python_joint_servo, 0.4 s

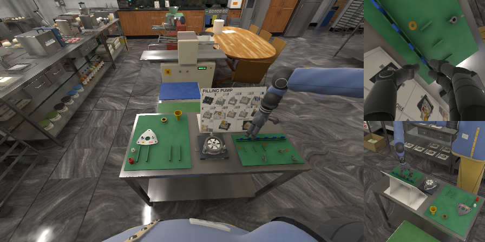R joints 108 65 -123 114 -72 5 -2, 615 -455 74, -8 5 -100, -75 65 9, 19, tips 0 -22 176, 15 19 178, -15 20 178. Torso joints 785. Base. Camera 135 -11 720, 68 -2 -73, -3 -100 -1
arm.servo_j([1.880, 1.132, -2.153, 1.989, -1.263, 0.082, -0.041])
arm.gripper.move(0.019)
arm.move_thumb(0.000, -0.022, 0.176)
arm.move_index(0.015, 0.019, 0.178)
arm.move_middle(-0.015, 0.020, 0.178)
torso.move(0.785)
base.move(0.000, 0.000, 0.000)

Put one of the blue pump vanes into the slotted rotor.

arm.servo_j([1.842, 1.112, -2.157, 1.976, -1.246, 0.049, -0.016])
arm.move_index(0.015, 0.020, 0.178)
